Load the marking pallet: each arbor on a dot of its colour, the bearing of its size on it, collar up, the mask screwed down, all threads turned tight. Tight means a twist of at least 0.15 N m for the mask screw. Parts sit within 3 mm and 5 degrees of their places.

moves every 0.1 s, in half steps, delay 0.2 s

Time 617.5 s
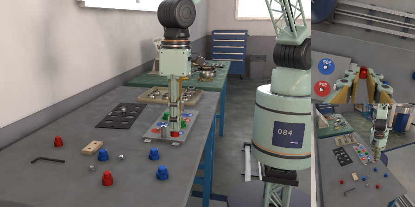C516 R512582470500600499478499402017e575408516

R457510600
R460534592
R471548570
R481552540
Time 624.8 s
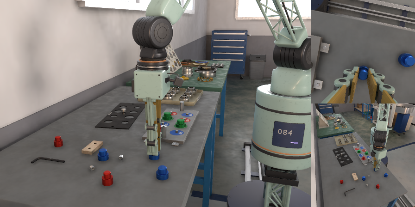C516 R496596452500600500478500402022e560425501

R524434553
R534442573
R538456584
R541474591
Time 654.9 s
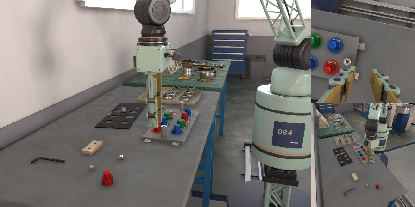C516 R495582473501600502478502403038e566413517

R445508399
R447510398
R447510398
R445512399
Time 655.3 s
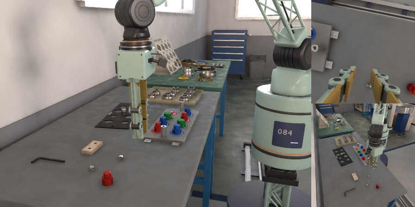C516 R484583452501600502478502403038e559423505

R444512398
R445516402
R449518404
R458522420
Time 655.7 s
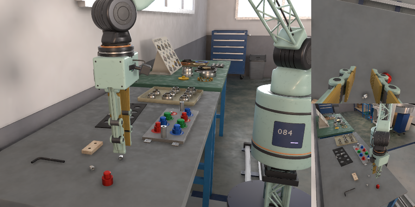C516 R473584431502600502478502403038e552437494

R470526447
R484524472
hold
hold
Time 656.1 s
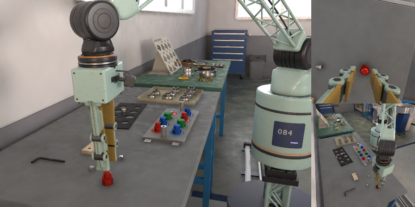C516 R465589417501600502478502403038e546452484

R500500500
hold
R501510502
R504520505
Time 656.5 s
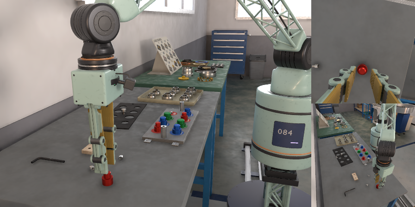C516 R465590416500600500478500403038e546452483

R504528505
R501528502
R500522500
hold
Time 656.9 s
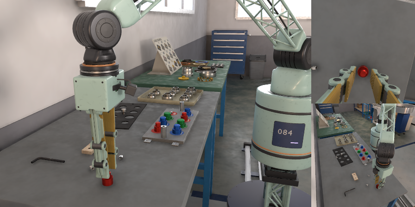C516 R466594417500600500478500402038e546453483

hold
hold
hold
R500500500500500500462
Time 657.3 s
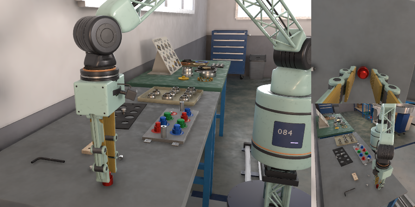C516 R465596417500600500478500402038e545454483

hold
hold
hold
hold
hold
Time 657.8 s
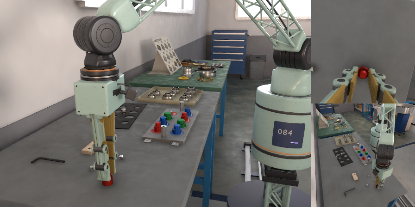C516 R465596417500600500478500403020e545454483

R501496502
R502478506
R506456519
R516440547
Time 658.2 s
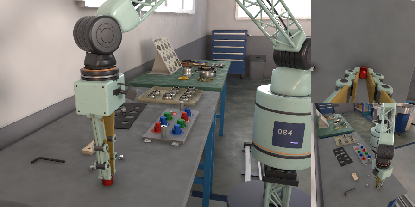C516 R466595417500600500478500402018e545454483

R525442576
R532450596
R535460602
R537472605
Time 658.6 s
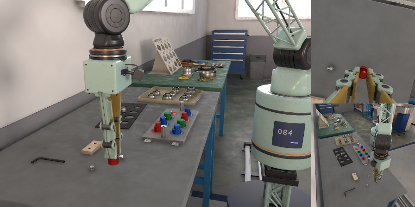C516 R469584428499600499478499402018e550442490

R537478608
R537482608
R537484608
R537488608
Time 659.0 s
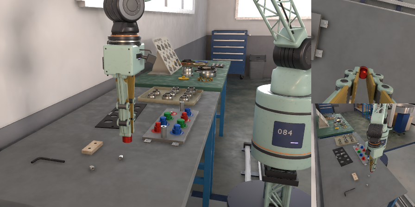C516 R477579450499600498478498403018e557426504

R537492611
R539494609
R539496609
R537498611
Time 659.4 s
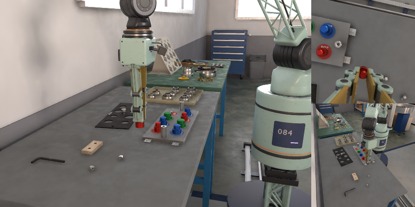C516 R485576472499600498478498403018e563415517

R537500611
R536502609
R537504608
R539504609
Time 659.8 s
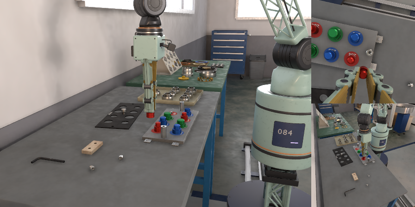C516 R494576495499600498478498403018e568407530

R539508609
R537510611
R536514609
R537518608
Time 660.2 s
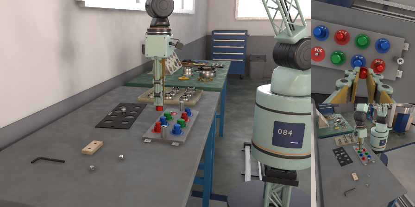C516 R502577517499600498478498403018e572401542

R536522606
R535530602
R531536592
R521540564
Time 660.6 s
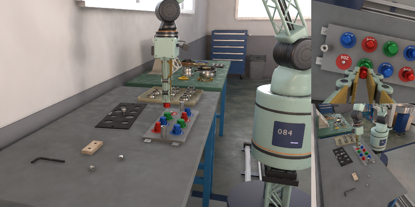C516 R510581540499600498478498402018e575399553

R511536538
R503524516
R500510506
hold
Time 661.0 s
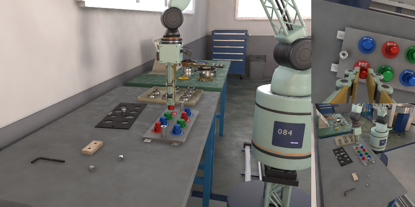C516 R514588551500600499478499403018e571400560

hold
R500506500
R500512500
R500518500
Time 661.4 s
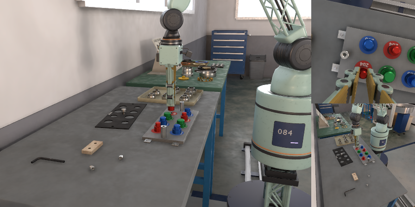C516 R514589552500600500478500402018e569401559

R500516500
R500512500
R500508500
hold
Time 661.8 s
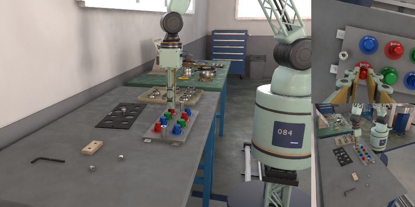C516 R514592552500600500478500402018e567402559

hold
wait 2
R500500500500500500531
hold
hold
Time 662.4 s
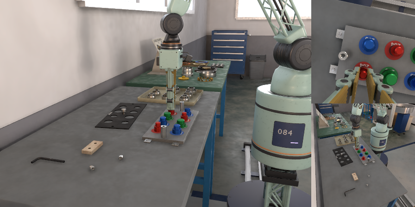C516 R514593552500600500478500402018e566403559

hold
hold
hold
R501488502
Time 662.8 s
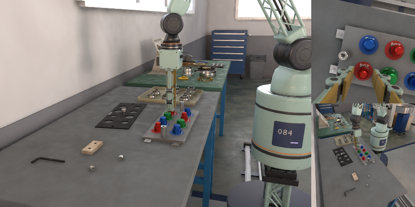C516 R514593552500600500478500402049e566403559

R502468506
R508452525
R517448554
R528458579
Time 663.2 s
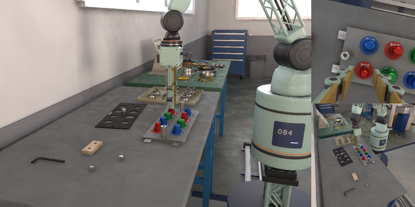C516 R514589553500600500478500402049e569401559

R536472593
R536490601
R538500602
R538506602
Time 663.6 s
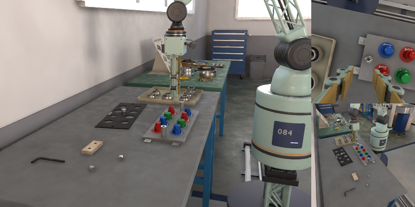C516 R520581569499600499478499402049e580395569

R535510602
R531518597
R530524593
R527526577
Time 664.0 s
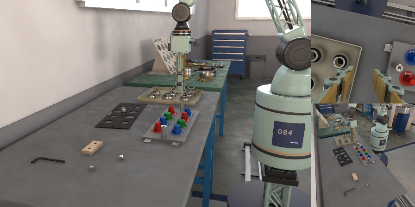C516 R528582590499600498478498403049e583394581

R523524551
R515520527
R509510511
hold
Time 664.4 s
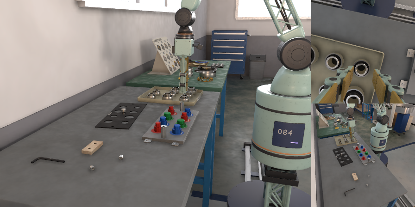C516 R533587604499600498478498403049e582395591

hold
hold
R500512497
R500524497
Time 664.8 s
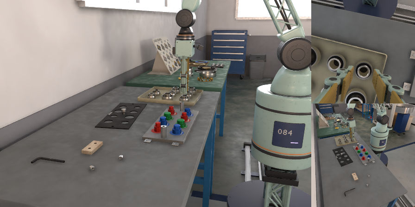C516 R533588604500600500478500402049e581396591

R500530497
R502524499
R500514500
hold
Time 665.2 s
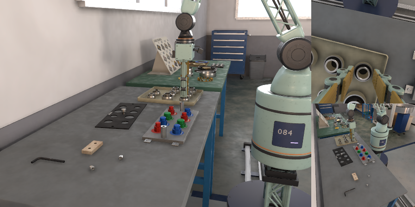C516 R534592604500600500478500402049e577398591

hold
hold
R500500500500500500460
R500500500500500500460
R500500500500500500460
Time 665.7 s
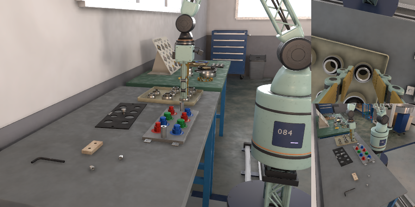C516 R533593604500600500478500402049e575399592

R502500499500500500460
R500500500500500500465
hold
R500496500
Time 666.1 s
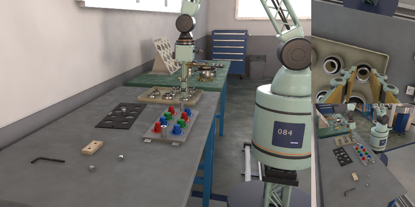C516 R533593604500600500478500402033e575399592

R497476497
R492452491
R483430467
R475426440
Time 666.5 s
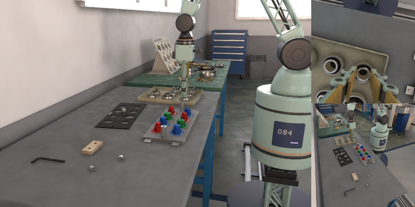C516 R533592604500600500478500402033e577398591

R477438412
R479456396
R487476387
R495488383
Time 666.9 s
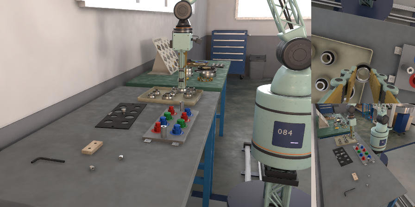C516 R529578593500600502478502403033e588391581

R502500382
R507508383
R514518388
R519526399
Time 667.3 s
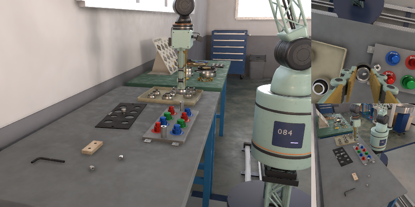C516 R527574569500600503478503403033e590390568

R518532426
R515532456
R508522482
hold
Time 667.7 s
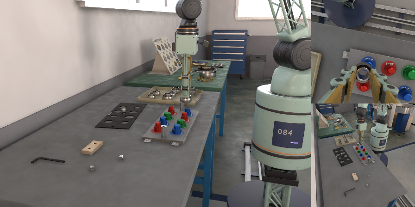C516 R530579549500600503478503403033e588392558

hold
hold
R500510500
R499518498
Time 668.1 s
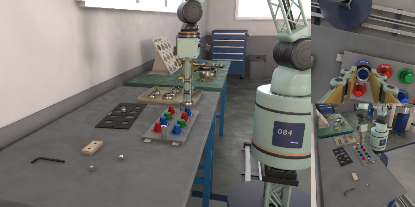C516 R531582547500600500478500402033e585393557

R499524498
R500520500
R500516500
R500510500
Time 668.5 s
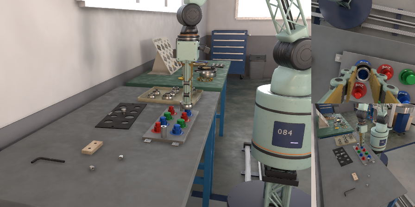C516 R531585546500600500478500402033e582394556

hold
R500500500
hold
hold
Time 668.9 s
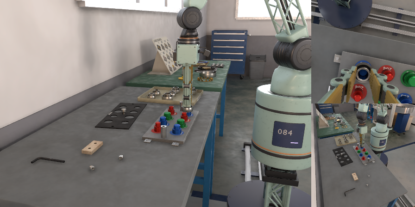C516 R531587546500600500478500402033e580396556

R500500500500500500522
hold
hold
hold
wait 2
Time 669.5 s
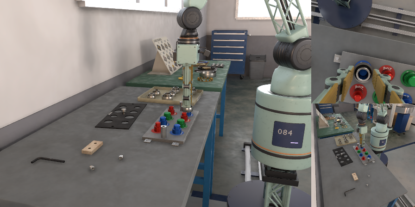C516 R531587546500600500478500402054e580396556

R500492503
R497474508
R489462528
R481464558
R475476585
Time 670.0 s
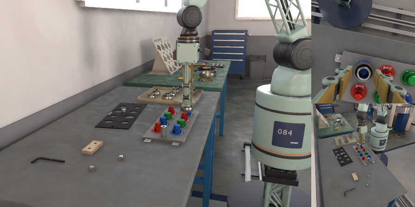C516 R531585547500600500478500402055e582394557

R473488597
R471498601
R471504604
R470508603
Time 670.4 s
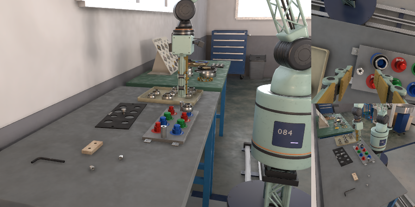C516 R526579562500600499478499402055e585392567

R468510604
R470514603
R470516603
R471522599
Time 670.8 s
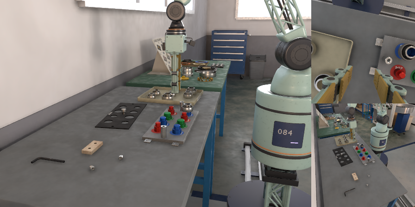C516 R520581583500600498478498403055e580395578

R472524596
R478526579
R484524556
R492518531
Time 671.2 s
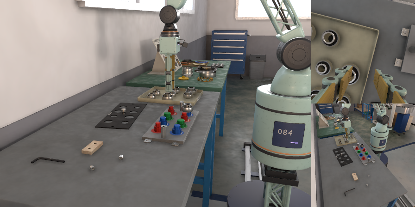C516 R514584604501600498478498403055e574399590

hold
R500502503
hold
hold
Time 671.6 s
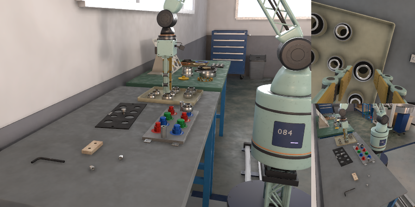C516 R512588612500600499478499403055e570402595

R500510497
R500518497
R502524499
R500518500
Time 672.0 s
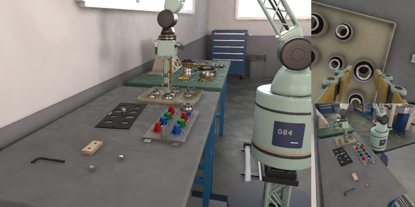C516 R512589611500600500478500402055e569403595

R500510500
R500504500
hold
hold
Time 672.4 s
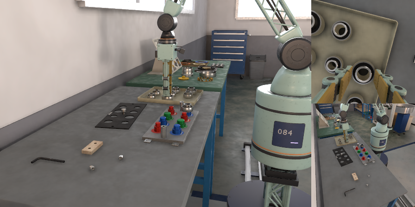C516 R512592611500600500478500402055e567404595

R500500500500500500460
R500500500500500500460
R500500500500500500460
R500500500500500500460
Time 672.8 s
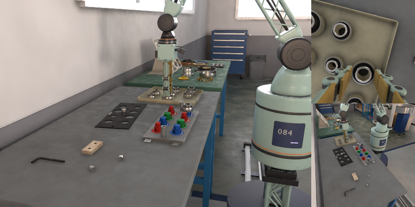C516 R512592611500600500478500402055e567404595

R500500500500500500461
hold
R502488499
R500466497
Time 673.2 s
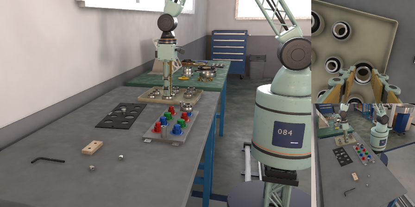C516 R512592611500600500478500402039e567404595

R500448482
R498442454
R496454425
R496468406
